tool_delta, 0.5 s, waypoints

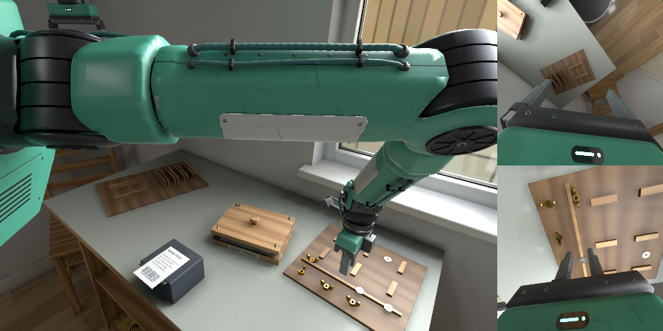R 260 542 523, 0 100 0, 66 0 75, 29. L -470 73 853, 0 100 0, -100 0 -1, 110. Base. Camera 614, 1 45 90, 100 -1 0

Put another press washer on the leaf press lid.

R456499505500500500500 L500500500 B500500500
